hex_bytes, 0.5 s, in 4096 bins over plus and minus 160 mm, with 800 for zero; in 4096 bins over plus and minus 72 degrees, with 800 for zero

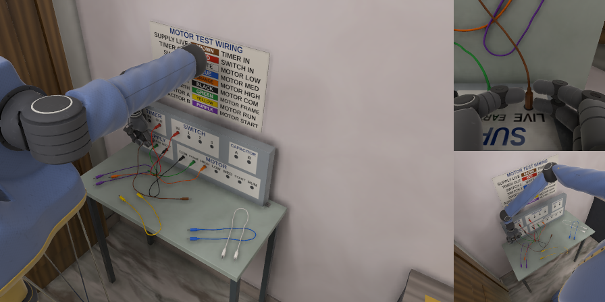R -375 1093 1473, 7 99 11, -81 0 59, 11, tips 0 -18 159, 15 14 159, -15 16 159. Camera 1178, 2 61 79, 100 -3 0

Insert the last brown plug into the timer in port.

9637C563B80E803838DB28007F57EB8008107FC800816801
